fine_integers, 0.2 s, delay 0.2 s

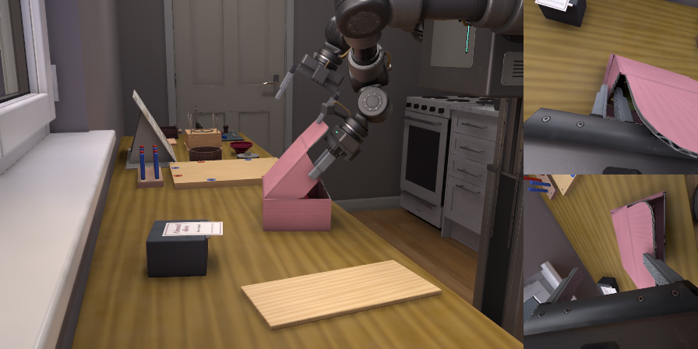R 507 -31 1081, 50 -7 -86, -86 12 -50, 109. L 495 99 940, 65 -7 -76, -7 -100 3, 13. Camera 741 1196 1206, -11 -97 -23, -99 11 0
50718,-3054,108146,-18022,20677,-5621,10948,49541,9864,94030,28975,-818,10707,1291

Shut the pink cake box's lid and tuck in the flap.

50665,-3061,107966,-18040,20655,-5580,10961,48662,10134,95370,29284,-1313,9832,2173
